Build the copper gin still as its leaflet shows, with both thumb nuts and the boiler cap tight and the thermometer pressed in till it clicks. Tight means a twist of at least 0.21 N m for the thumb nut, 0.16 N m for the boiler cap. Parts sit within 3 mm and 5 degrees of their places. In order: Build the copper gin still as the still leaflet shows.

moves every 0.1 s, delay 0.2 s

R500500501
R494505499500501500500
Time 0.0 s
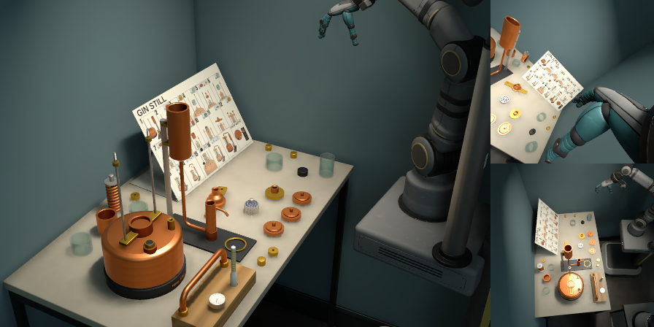C532 R562651648500600500419500558081t513490603i518589604m503590605e620634572

R486514495500502500500
R475527490500503500500
R466538487
R460546485500502500500
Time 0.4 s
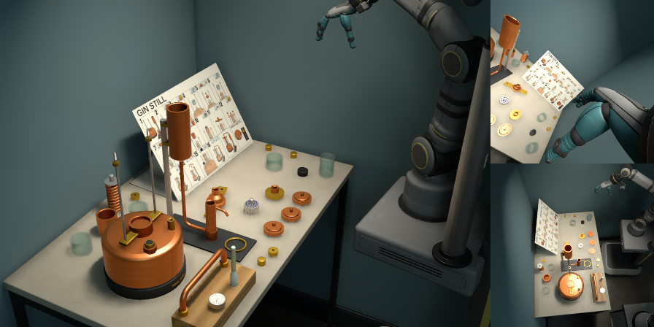C532 R560653647500600500420500559081t513490603i518589604m503590605e620634571

R457550484500502500500
R457551484500502500500
R457552484500502500500
R457553485500502501500
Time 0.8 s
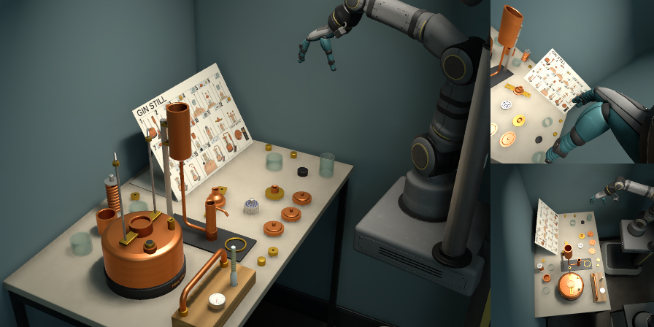C532 R549666643500600500421500561081t513490603i518589604m503590605e620634570

R458554485
R461556483500501501500
R465557481500501500500
R469559479500502500500
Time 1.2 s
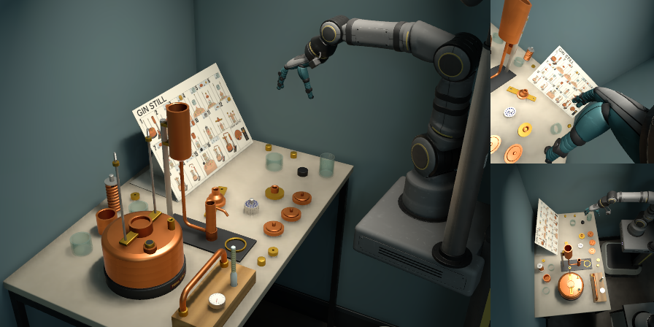C532 R533686637500600500423500563081t513490603i518589604m503590605e617633574

R474560477
R480561475500501501500
R485562472500501501500
R490562469
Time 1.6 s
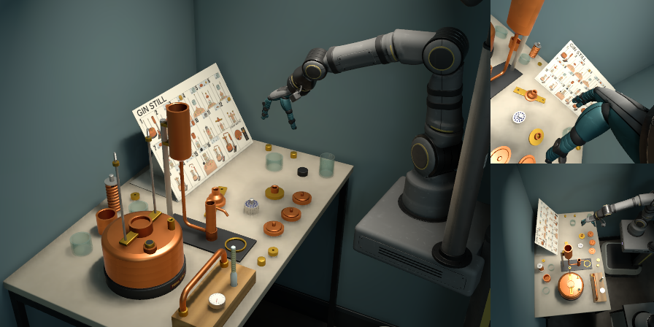C532 R523705630501600500424501565081t513490603i518589604m503590605e612633582

R494562468
R497561468500501501500
R500561468
R502561468500501501500e464516522
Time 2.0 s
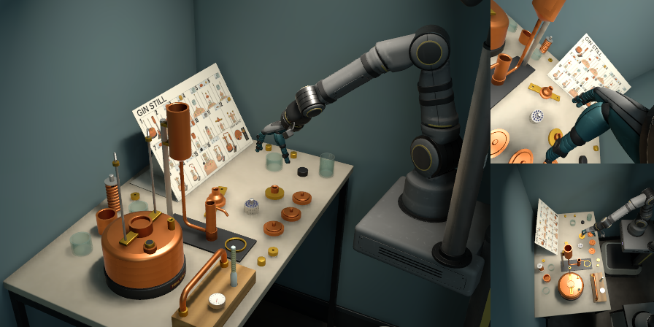C532 R520723621501600500425501566081t513490603i518589604m503590605e606635591

R503562469
R502561472
R501559475500501501500
R501551481
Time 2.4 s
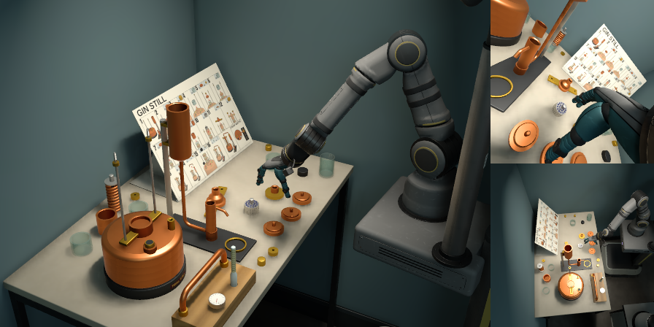C532 R520744611501600500425501566081t513490603i518589604m503590605e595639598

R501539488
R501525494
R500514498
R500507499
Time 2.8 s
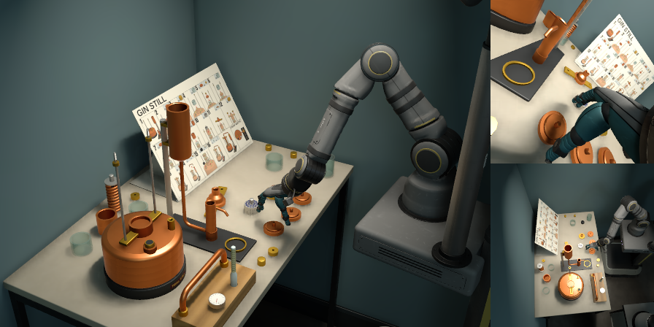C532 R521763603501600500426500567081t513490603i518589604m503590605e581649605

R500503500
hold
hold
hold
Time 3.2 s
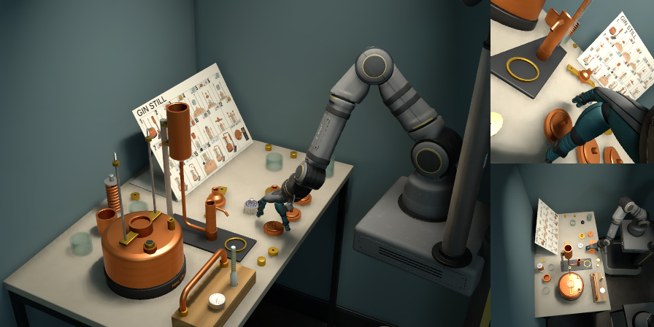C532 R520766603500600500426500567081t513490603i518589604m503590605e578652606

hold
R501511501t500503501i500497501m500497500
R501520501t500509501i500491501m500491500
R501520500t500512501i500489501m500488500
Rt500512500i500488500m500488500
Rt500511500i500489500m500488500
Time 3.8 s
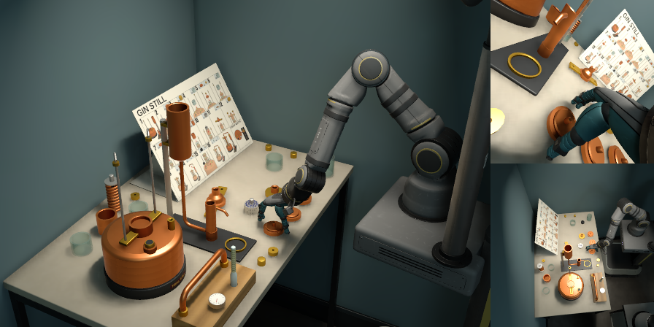C532 R521770603501600500426500567076t513495605i518583606m503584605e577654607

Rt500511500i500489500m500488500
Rt500504500i500498500m500498500
Rt500507500i500497500
Rt500512500i500495500m500500499
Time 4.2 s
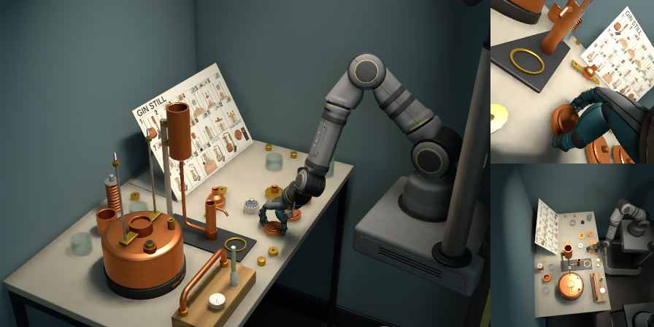C532 R521771603500600500426500567053t513505605i518571606m503571605e575656608

R500500501m500498500
Rt501512499i500493499m500496499
Rt501511499
hold
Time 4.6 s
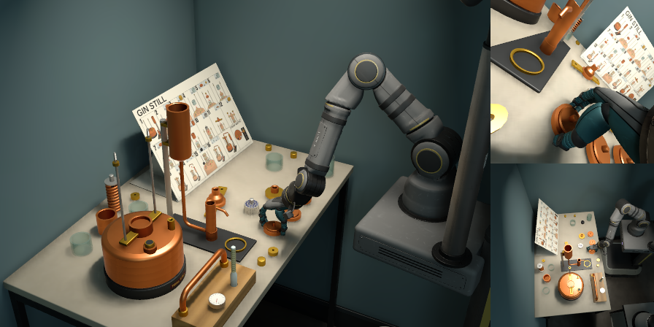C532 R521771603500600500426500567052t512507605i518572605m503573605e575656608

Ri499493500m500496500
R500499501
R500499502
hold
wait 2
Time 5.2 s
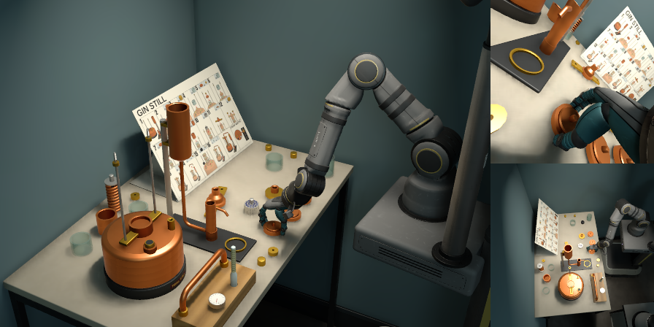C532 R521771603500600500426500567052t513507605i518572605m503572605e575656608

R500488500
R500475498499499500500
R499460491500497500500
R498451482500494500500
R494447470500491500500
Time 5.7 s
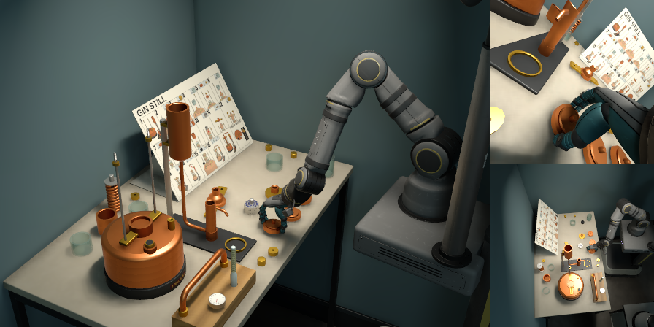C532 R521769603500600500426500567052t513507605i518572605m503572605e577654607

R491446460500489500500
R489449452500489500500
R488453447500491500500
R489457443499495500500
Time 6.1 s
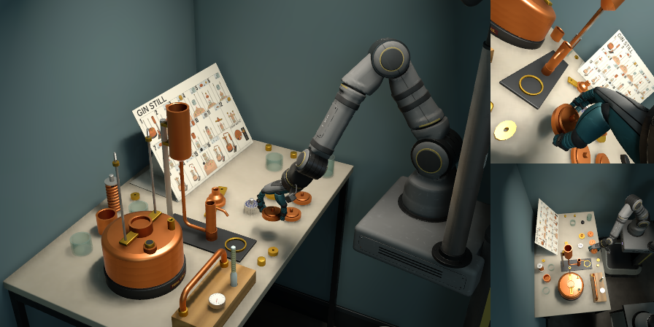C532 R519752595500600500420500561052t513507605i518572605m503572605e587643599

R491461443499499500500
R494468450
R496475460
R498485476
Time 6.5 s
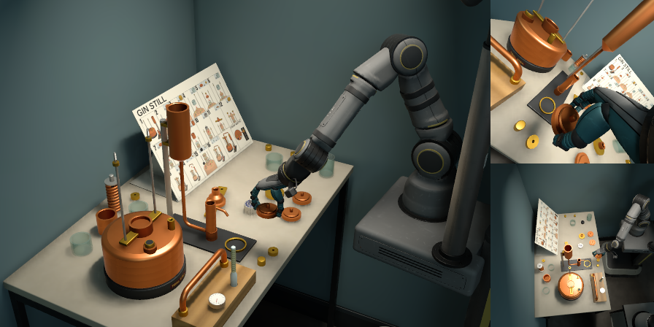C532 R515737577500600500416500555052t513507605i518572605m503572605e592639591

hold
R500497497
hold
hold
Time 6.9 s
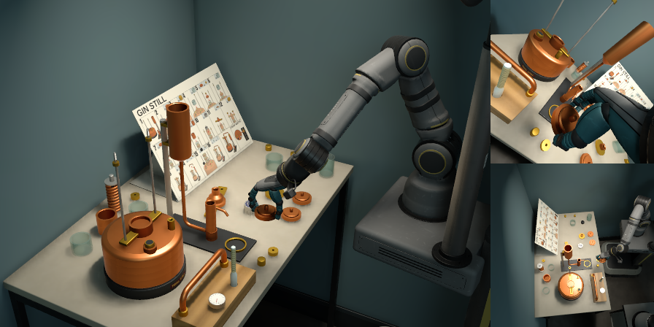C532 R514731566500600500417500555052t513507605i518572605m503572605e591639589

hold
R500494501e499496503
R500486501e499487503
R500476501e500478502
R500470501e501473500
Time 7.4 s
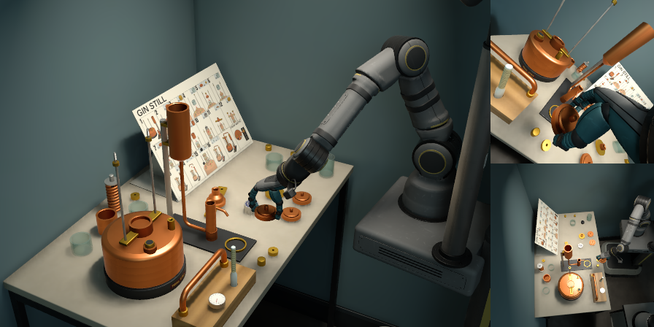C532 R514731566500600500416500555052t513507605i518572605m503572605e591639589

R500470501e501472500
R500475501e499474500
R501484501e498482500
R501492501
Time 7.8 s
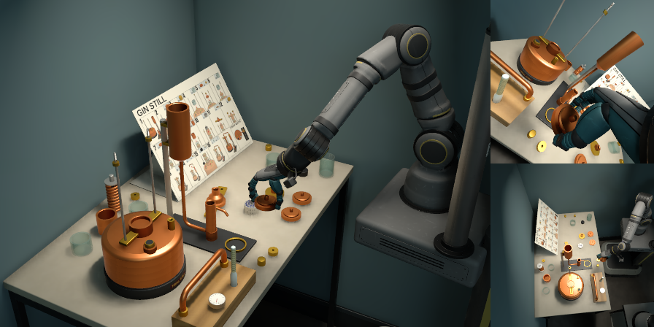C532 R514723566500600500416500555052t513507605i518572605m503572605e592631589

hold
hold
hold
B506500502
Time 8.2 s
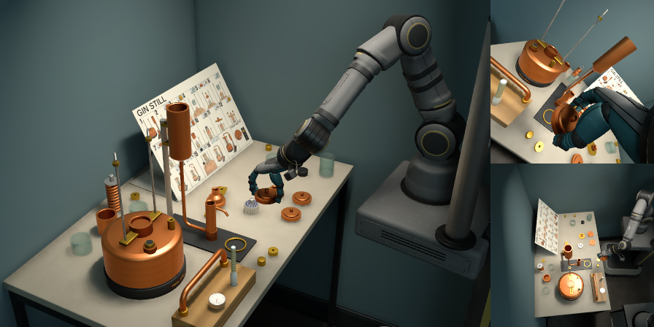C532 R514719566500600500416500555052t513507605i518572605m503572605e591626589

B518501507
B533503514
B545504519
B554505522
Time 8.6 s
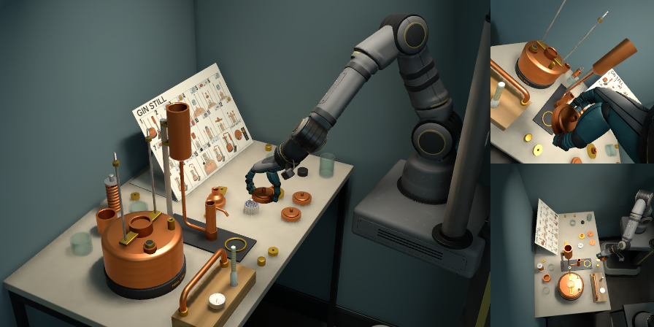C532 R510718567500600500416500554052t513507605i518572605m503572605e588626591

B559505524
B559505524
B554504522
B546504519
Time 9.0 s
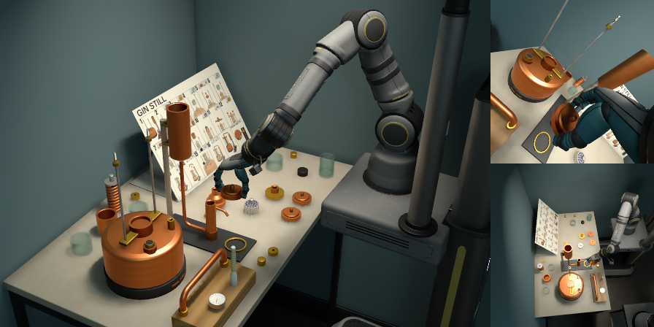C532 R493718570500600500413500549052t513507605i518572605m503572605e568626599

B535503514
B520502508
R502498500
hold
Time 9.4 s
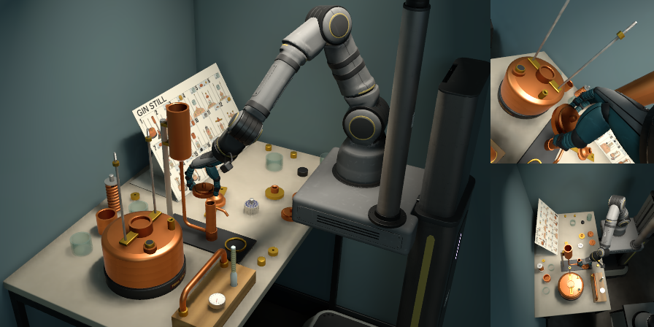C532 R476719573500600500410500544052t513507605i518572605m503572605e550626605

hold
hold
hold
hold
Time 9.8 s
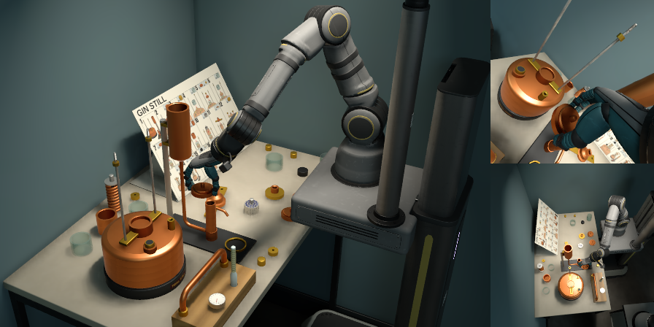C532 R475718572500600500410500543052t513507605i518572605m503572605e548626606

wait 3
R495500494500499500500
R488502487500497500500
R476503478500493500500
R466503473500490500500
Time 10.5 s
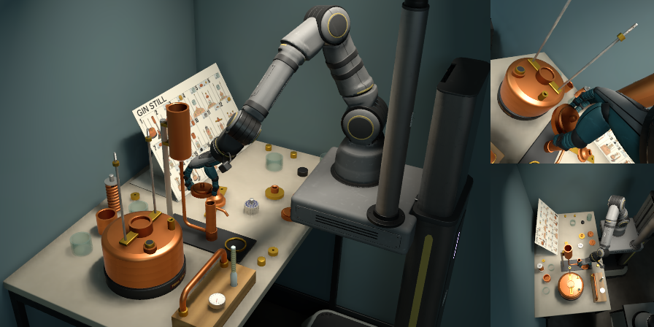C532 R474718572500600500410500543052t513507605i518572605m503572605e548627606

R456503472500489500500
R451504475499490500500
R446507484499493501500
R445510492499497501500
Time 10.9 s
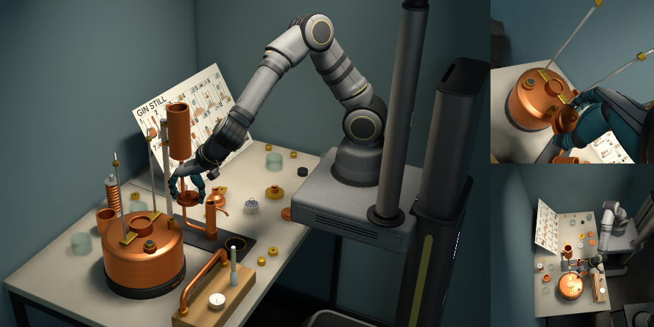C532 R464719564500600500406500535052t513507605i518572605m503572605e538633605

R447513500500500501500
R453515505500502501500
R466514506500502501500
R478512506
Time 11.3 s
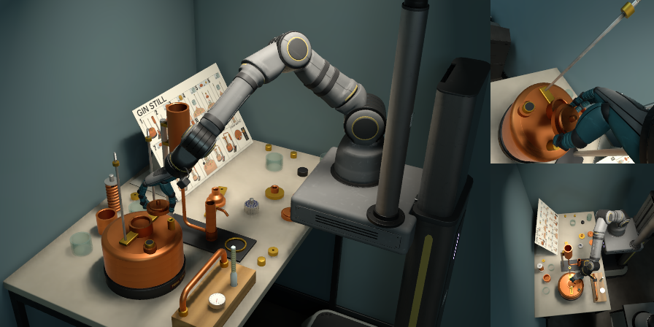C532 R447723560501600500405501530052t513507605i518572605m503572605e526644603

R488508503
R494505502e495508501
R498502501
hold
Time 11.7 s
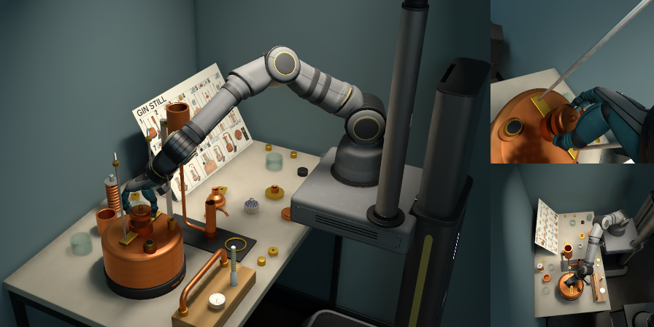C532 R437727561501600500405501532052t513507605i518572605m503572605e520651601

Rt499511499i499492500m501496499
R500499501
hold
hold
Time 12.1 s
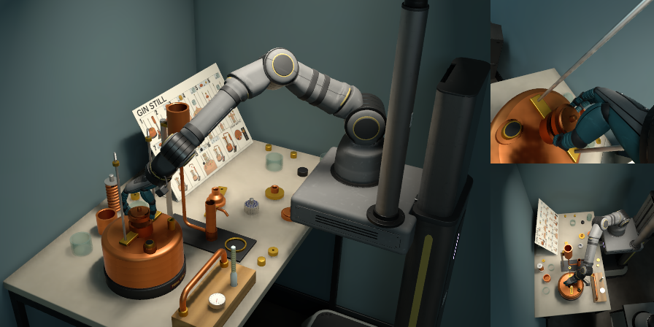C532 R437728561500600500405500532052t513507604i518572605m503572605e520652602

hold
hold
Rt502511500
hold
hold
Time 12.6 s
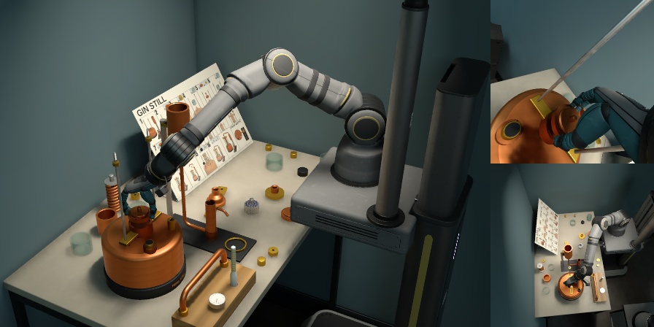C532 R437728561500600500405500532052t511507604i517572605m504572605e519652602

hold
R500500501
R500502502
R500506502
R500508502
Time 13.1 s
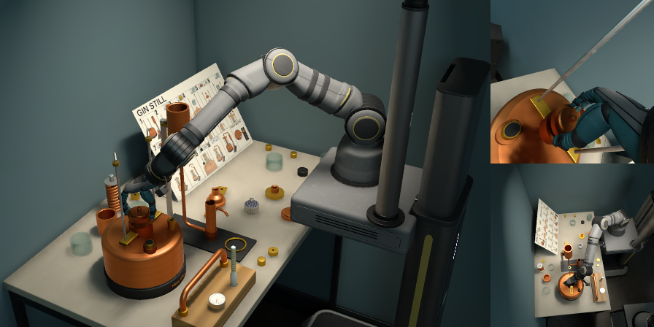C532 R437728561500600500405500532052t513507605i517572605m504572605e519652602

R500509501
R500507501
R501506501
R501504501
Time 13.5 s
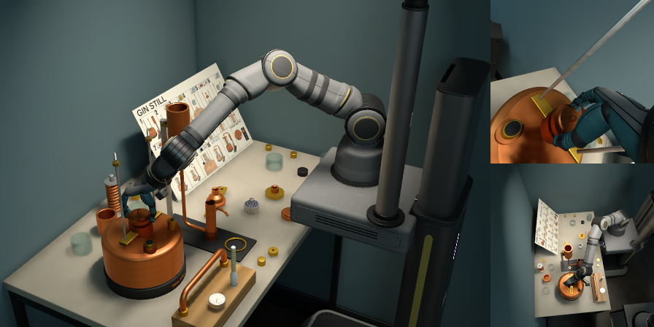C532 R437731562500600500405500532052t513507605i517572605m504572605e519653602

hold
hold
hold
R500500500t500508499i500495500m500498500
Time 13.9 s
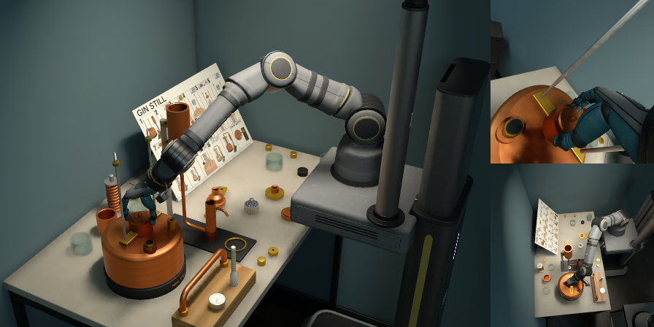C532 R437733562500600500405500532052t513507605i517572605m504572605e519654602

R500501500t500503500i500498500m500499500
R500500501t500499500i500501500m500501500
R501497501t500499500m500501500
R501485501t500498500i500502500m500502500
R501471501t500498500i500503500m500503500
R500454501500501500500t500494500i500506500m500506500
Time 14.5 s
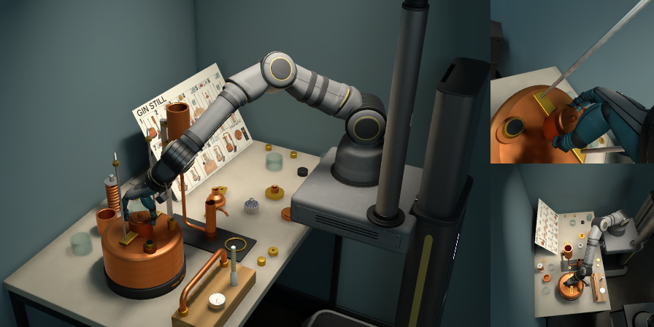C532 R437733561500600500405500532055t512505605i517573605m503573605e518654601

R500442501t500493500i500507500m500507500
R500435501500502500500e512482504
R501431502500502500500i500503500e512483503
R503430504500505500500e512484500
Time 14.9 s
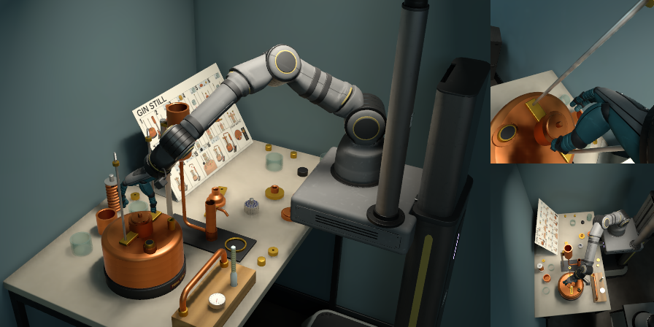C532 R437720561500600500405500532066t512500605i518579605m503579605e521649602

R504429508500508500500e512485496
R507429512500512500500e512487493
R510430516500516499500e511489491
R513434522500519499500
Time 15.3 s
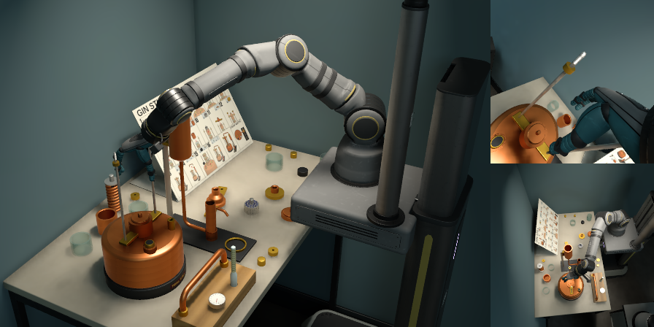C532 R437698562499600500407499537072t512497604i518582605m503581605e526644602

R517440529500520500500
R522450539500519500500
R527459548500516500500
R531471556500512500500
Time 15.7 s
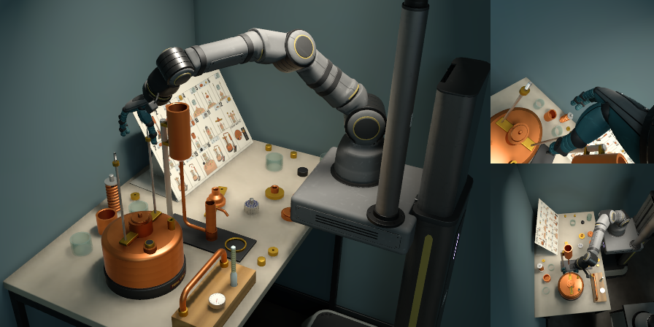C532 R441676568500600500416500554072t512497604i518582605m503581605e529639600

R533481560500508500500
R535492563
R535500564e557474512
R536507564
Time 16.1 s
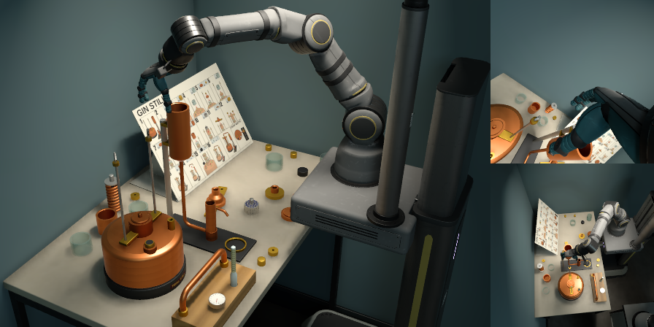C532 R450664585499600499425500566072t512497604i518582605m503581605e541630606

R535511564
R534514564
R534515565
R533515565500500499500
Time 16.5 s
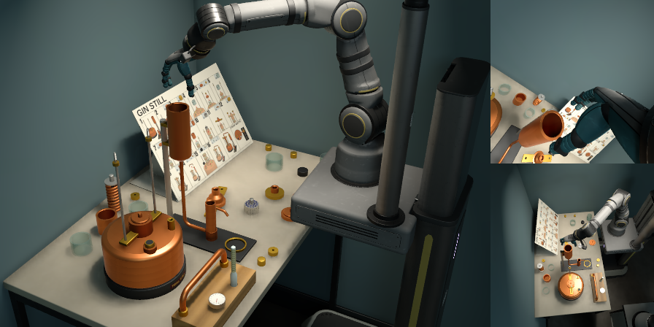C532 R462666606499600499426500567072t512497604i518582605m503581605e561622607

R533515564
R533516564500499500500
R533517564
R533518564501499500500
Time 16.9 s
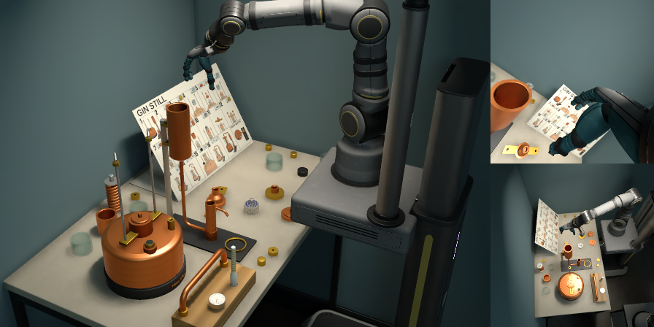C532 R473671626500600499426500567072t512497604i518582605m503581605e572620597

R533519563
R533520563501499499500
R532521563500498499500
R532523562
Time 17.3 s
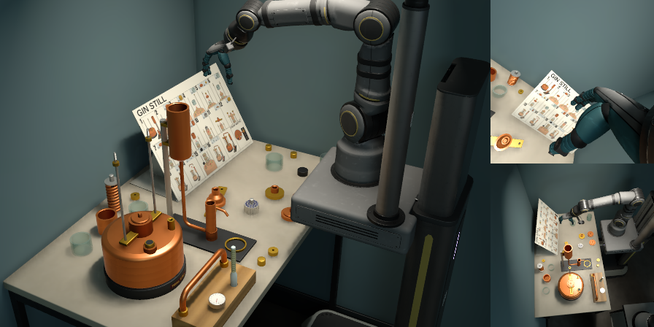C532 R484677647499600500425500566072t512497604i518582605m503581605e575620595

R531525562
R531528560
R531531559
R530535557
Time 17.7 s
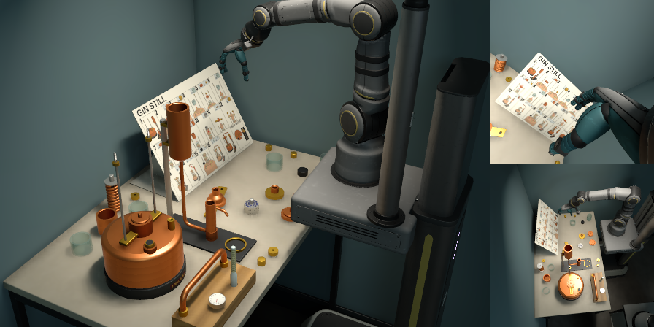C532 R494683665500600499424500565072t512497604i518582605m503581605e573620601

R528539555
R527543552
R526548549
R524552545501501500500
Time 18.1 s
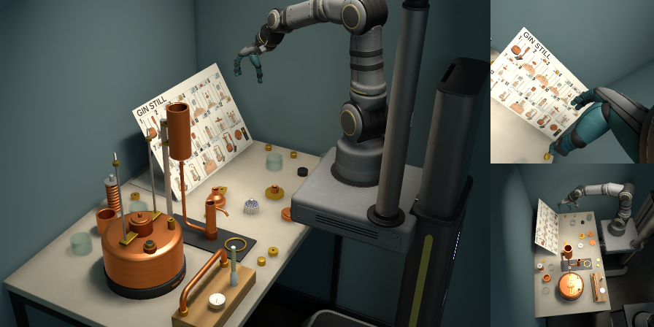C532 R505695686500600499424501565072t512497604i518582605m503581605e570621612

R522556542501502500500
R519559537
R516562533501503500500
R514565528500503500500
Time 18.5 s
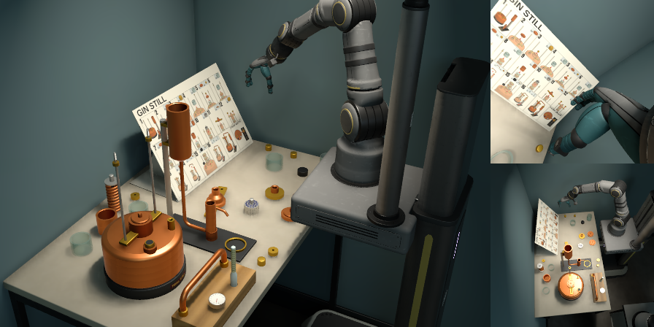C532 R513709700500600499424501565072t512497604i518582605m503581605e567626627

R512567523500503500500
R509568518500504501500
R507568514501504501500
R504566510501504501500
